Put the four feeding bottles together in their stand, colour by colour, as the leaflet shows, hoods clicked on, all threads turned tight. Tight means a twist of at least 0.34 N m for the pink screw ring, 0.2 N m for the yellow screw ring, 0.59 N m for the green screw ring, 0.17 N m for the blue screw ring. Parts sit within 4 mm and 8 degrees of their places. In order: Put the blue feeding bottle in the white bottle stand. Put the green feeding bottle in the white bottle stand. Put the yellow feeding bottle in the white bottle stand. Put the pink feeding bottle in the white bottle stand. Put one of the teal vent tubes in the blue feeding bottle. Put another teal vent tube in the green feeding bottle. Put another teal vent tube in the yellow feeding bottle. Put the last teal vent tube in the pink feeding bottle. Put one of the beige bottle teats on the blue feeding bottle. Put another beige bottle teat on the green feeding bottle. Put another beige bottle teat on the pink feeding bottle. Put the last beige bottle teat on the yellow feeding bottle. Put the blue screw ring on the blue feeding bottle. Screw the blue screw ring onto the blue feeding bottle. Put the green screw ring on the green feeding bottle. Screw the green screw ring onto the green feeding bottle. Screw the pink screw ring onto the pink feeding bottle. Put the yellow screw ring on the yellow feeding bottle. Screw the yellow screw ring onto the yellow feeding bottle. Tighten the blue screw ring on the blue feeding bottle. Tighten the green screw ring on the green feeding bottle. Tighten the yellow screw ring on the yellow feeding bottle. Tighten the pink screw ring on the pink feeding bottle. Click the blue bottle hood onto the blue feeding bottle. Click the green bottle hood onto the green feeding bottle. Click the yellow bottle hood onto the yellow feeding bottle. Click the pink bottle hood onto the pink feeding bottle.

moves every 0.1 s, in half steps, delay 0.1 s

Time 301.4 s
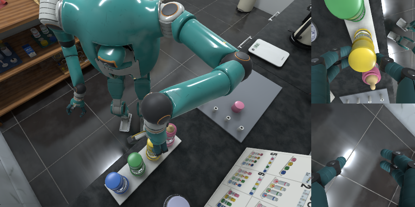C559 R364767387462586467408465517061t500460646i512539647m488538647e374663456 L504639294501600500457500591038t500528645i512473646m488473646e564591335

L500514500
L502520500
L502524500
L502524500
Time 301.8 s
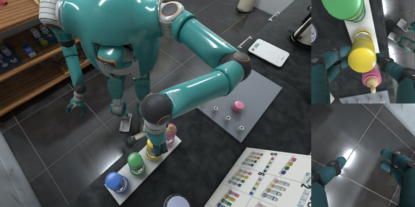C559 R364767388462586467408465517061t500460646i512539647m488538647e374663456 L504640294500600499458501591038t500528645i512473646m488473646e564592335

hold
L502510500
L502500500
L502492498
L502486500
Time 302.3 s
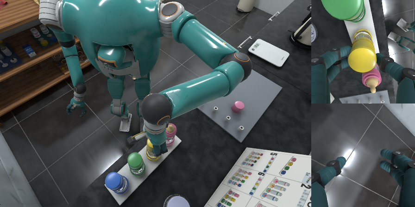C559 R364767388462586467408465516061t500460646i512539647m488538647e374663456 L504640294501600499458501591039t500528645i512473646m488472646e564592335

L500486500
hold
hold
hold
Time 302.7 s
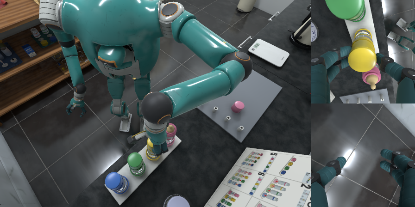C559 R364767387462586467408465517061t500460646i512539647m488538647e374663456 L504638293501600500457501591039t500528645i512473646m488472646e564591335

L500508500
L500516502
L500512502
hold
hold
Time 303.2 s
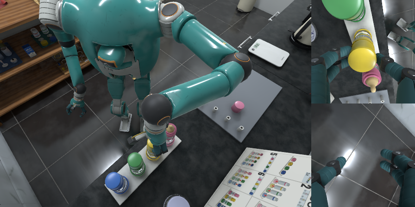C559 R364767387462586467408465517061t500460646i512539647m488538647e374663456 L504640294501600500457501591040t500529645i512472647m488472646e564592335

hold
Lt500475491i500520494m500520494
L500500500t500491498i500507499m500507499
Lt500501500i500499500m500499500
L500496500t500502500i500498500m500498500
L500482500t500503500i500497500m500497500
L504464500t500503500i500497500m500496500
L516456508500498500500t500504500i500496500m500496500
L534458518500496500500
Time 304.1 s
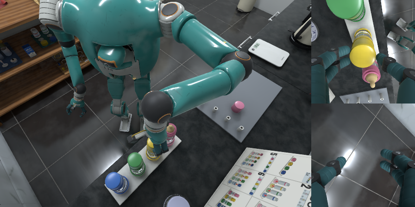C559 R364767387462586467408465517061t500460646i512539647m488538647e374663456 L504636294501600500457501591047t500532645i512469647m488469647e564590335

L566476533500488500500
L598498549502480500500
L615512559502472502500i500499500e593484591
L619520561500468500500e589480605
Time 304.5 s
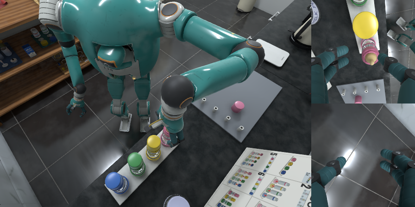C559 R364767387462586467408465516061t500460646i512539647m488538647e374663456 L518631301501600500449500586052t500535645i512466647m488466647e576586345

L619530561500466500500e577480613
L617536559502466500500e563474617
L615542557502466500500
L613546557500466500500
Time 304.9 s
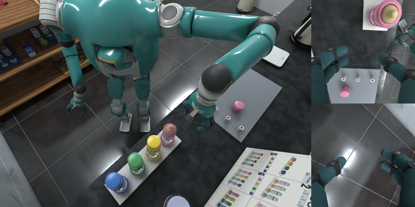C559 R364767387462586467408465517061t500460646i512539647m488538647e374663456 L547638317500600500427500568052t500535645i512466647m488466647e595579377

L615548559500466500500
L613546559500466500500
L615546559500466500500
L615546557500466498500
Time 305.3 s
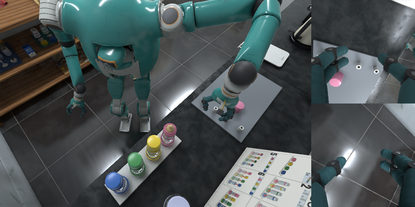C559 R364767387462586467408465516061t500460646i512539647m488538647e374663456 L568647328500600500413500550052t500535645i512466647m488466647e597572395

L615548557500466498500e490472554
L613548557500466500500e492482542
L609544557500468500500e492486530
L596540551502472500500e494492516
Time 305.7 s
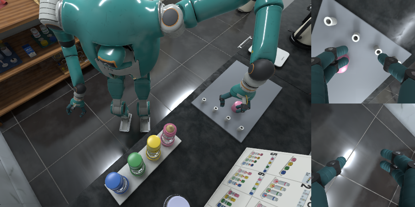C559 R364767387462586467408465517061t500460646i512539647m488538647e374663456 L593657342500600500403500525052t500535645i512466647m488466647e595565407

L570528537500480498500e498498508
L544518524500486498500
L522508510
hold
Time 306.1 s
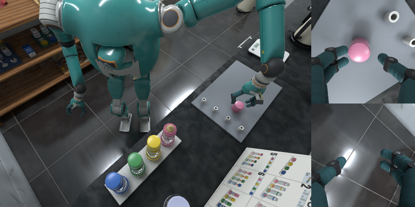C559 R364767387462586467408465517061t500460646i512539647m488538647e374663456 L610664351500600500400500508052t500535645i512466647m488466647e594564410

hold
hold
L498518502
L498536502
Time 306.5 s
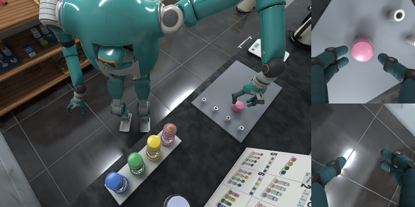C559 R364767387462586467408465517061t500460646i512539647m488538647e374663456 L610665351500600500400500508052t500535645i512466647m488466647e594564409

L498540502
L500532500
L500518500
hold
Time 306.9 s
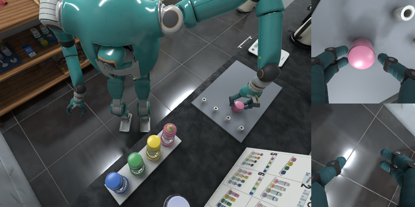C559 R364767387462586467408465517061t500460646i512539647m488538647e374663456 L609672351500600500400500508052t500535645i512466647m488466647e596566406

L500500500
hold
Lt500496500i500504500m500504500
Li500505500m500505500
Lt500496500i500505500m500505500
Lt500496500i500505500m500505500
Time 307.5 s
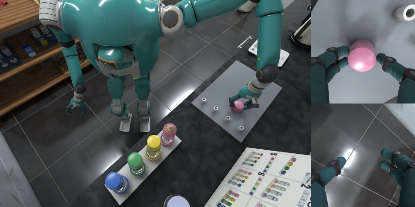C559 R364767387462586467408465517061t500460646i512539647m488538647e374663456 L609672351500600500400500508046t500532645i512469647m488469647e596566406

Lt500496500i500505500m500505500
Lt500500501i500501500m500501500
Lt500495499i500504499m500504499
Lt500489497i500507498m500507498
L500498500t500486496i500510497m500510497
L498482498
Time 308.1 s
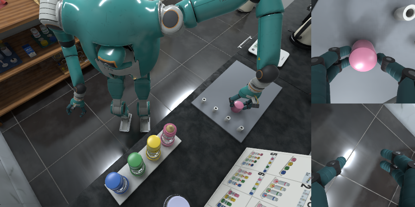C559 R364767387462586467408465517061t500460646i512539647m488538647e374663456 L609672351500600500400500508041t500530645i512472647m488472647e596566406

L488464494t500487497i500510498m500510498
L458448482
L428438469
L406434459
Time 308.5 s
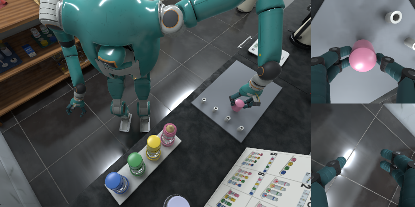C559 R364767387462586467408465517061t500460646i512539647m488538647e374663456 L605665349500600500400500508039t500529645i512473646m488473646e594564409

L392432451
L388432449500500502500
L390434451
L384440449
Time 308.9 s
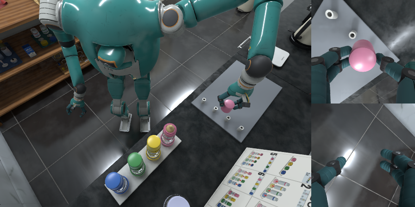C559 R364767387462586467408465517061t500460646i512539647m488538647e374663456 L583651339501600500400501509039t500528645i512473646m488473646e595564406

L380448447
L380452445
L382452447e493556384
L380452447e475550372
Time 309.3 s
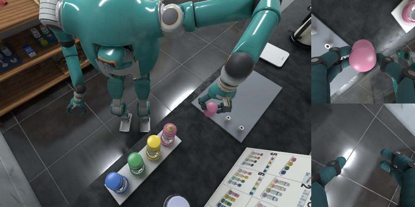C559 R364767387462586467408465517061t500460646i512539647m488538647e374663456 L558638327501600500400501509039t500528645i512473646m488473646e597574389

L380454445500498502500e455542366
L384466449e441532375
L394478453
L420492467
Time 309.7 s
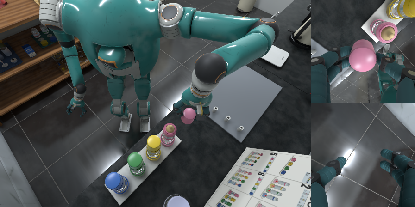C559 R364767388462586467408465516061t500460646i512539647m488538647e374663457 L532629315500600500400500508039t500528645i512473646m488473646e589583361

L450506480
L478506490
hold
hold
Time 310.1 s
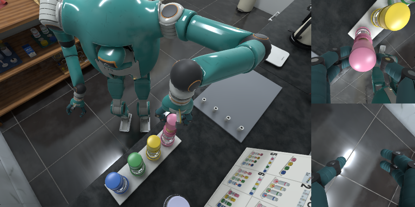C559 R364767387462586467408465517061t500460646i512539647m488538647e374663457 L520628309500600500400500508039t500528645i512473646m488473646e580586349

hold
hold
L500514500t500485496i500512497m500513497
L500530500502500500500t500474491i500520494m500521494
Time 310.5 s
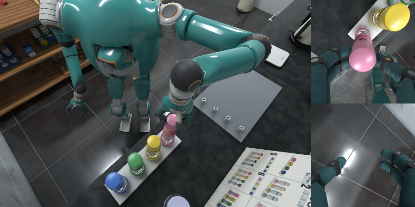C559 R364767387462586467408465517061t500460646i512539647m488538647e374663457 L520629309500600500400500508038t500528645i512473646m488473646e580586349

L500542500t500469487i500525492m500525492
L498544500t500468486i500526491m500526491
L500536500
L500524500
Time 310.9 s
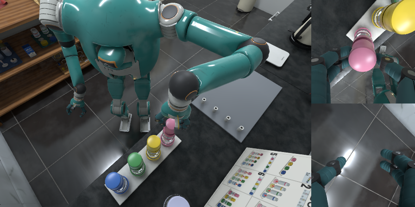C559 R364767387462586467408465517061t500460646i512539647m488538647e374663457 L520638309500600501400500508038t500528645i512473646m488473646e581590349

L500520500
L500516500
L500522500
L500526500
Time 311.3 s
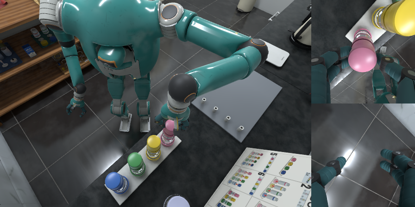C559 R364767388462586467408465517061t500460646i512539647m488538647e374663457 L520640309500600500400500508038t500528645i512473646m488473646e581591350

hold
hold
L502512500
L502500500
L502492500
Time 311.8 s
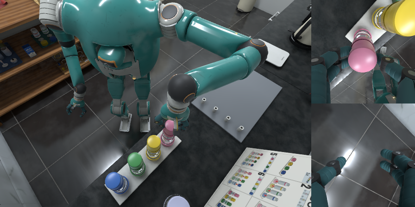C559 R364767388462586467408465516061t500460646i512539647m488538647e374663457 L520640309500600500400500508038t500528645i512473646m488473646e581591349

L500488500
L500488500
hold
L500498500
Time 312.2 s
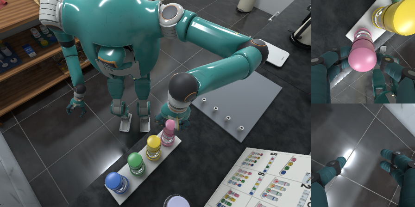C559 R364767387462586467408465517061t500460646i512539647m488538647e374663457 L520638309500600500400500508038t500528645i512473646m488473646e581590349

hold
hold
L500508500
L500514500
L500512500
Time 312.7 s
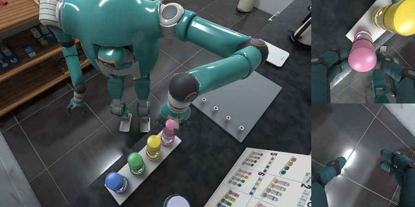C559 R364767387462586467408465517061t500460646i512539647m488538647e374663457 L520639309500600501400500508038t500528645i512473646m488473646e581590349

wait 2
L500502500t500483495i500514497m500514497
L500500500t500499500i500501500m500501500
Lt500501500i500499500m500499500
L500496500t500502500i500498500m500497500
L500482500t500503500i500497500m500497500
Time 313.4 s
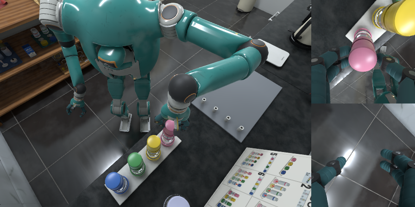C559 R364767387462586467408465517061t500460646i512539647m488538647e374663457 L520639309500600501400500508043t500531645i512471647m488471647e581591349

L500462502t500507500i500492500m500492500
L496436506t500513500i500487500m500487500
L490422512t500510500e490462496
L470430532500502500500
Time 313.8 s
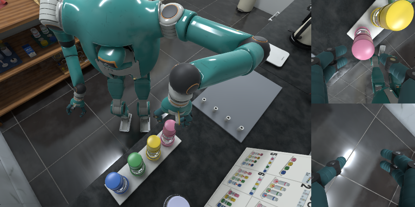C559 R364767387462586467408465517061t500460646i512539647m488538647e374663457 L519627310500600500400500508066t500542645i512459647m488459647e580585349

L454450550
L456468546
L468482532
L484492516
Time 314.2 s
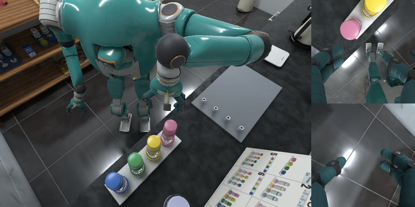C559 R364767387462586467408465517061t500460646i512539647m488538647e374663457 L511619319500600500400500509069t500543645i512457647m488457647e577581347

hold
hold
hold
hold
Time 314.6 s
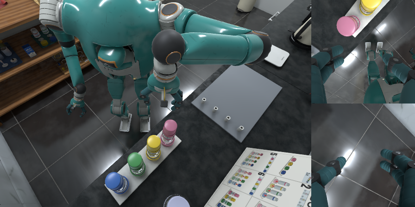C559 R364767387462586467408465517061t500460646i512539647m488538647e374663457 L509618320500600500400500509069t500543645i512457647m488457647e576581346

hold
hold
hold
L500500502
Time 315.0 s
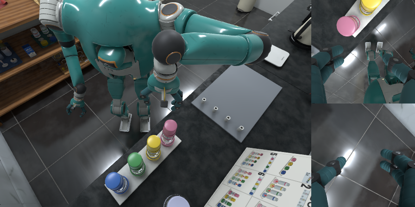C559 R364767387462586467408465517061t500460646i512539647m488538647e374663457 L510618320500600500400500509069t500543645i512457647m488457647e576581346

hold
L500500500
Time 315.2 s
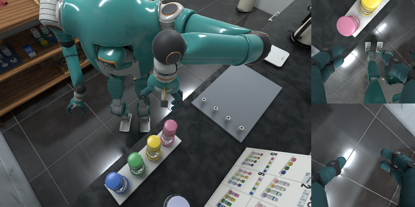C559 R364767387462586467408465517061t500460646i512539647m488538647e374663457 L510618320500600500400500509069t500543645i512457647m488457647e576581346

done
